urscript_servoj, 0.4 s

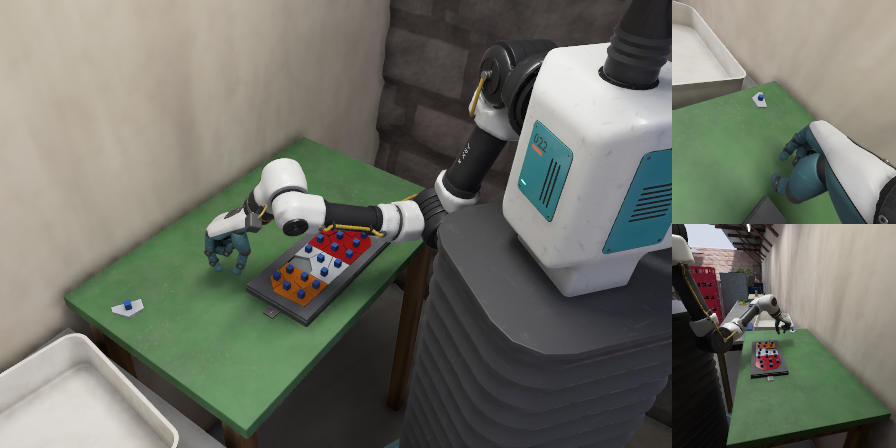R joints 3 12 108 -2 -76 37, 463 -318 925, 8 12 -99, 85 -52 0, 11, tips 15 29 124, 16 66 126, 6 44 74, -10 40 66, -21 39 59. Torso joints 448. Base. Camera 523 523 1726, -24 -73 -64, -96 28 3
servoj([0.0588, 0.2124, 1.8871, -0.0402, -1.3276, 0.6489])
rq_move(226)
set_thumb([0.015, 0.029, 0.124])
set_index([0.016, 0.066, 0.126])
set_middle([0.006, 0.044, 0.074])
set_ring([-0.010, 0.040, 0.066])
set_little([-0.021, 0.039, 0.059])
set_torso([0.448])
set_base([0.000, 0.000, 0.0000])

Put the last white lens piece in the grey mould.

servoj([0.3428, 0.1635, 1.5531, 0.0033, -1.2661, 0.2619])
set_index([0.015, 0.066, 0.126])
set_ring([-0.010, 0.040, 0.065])
set_base([0.000, 0.000, 0.0002])
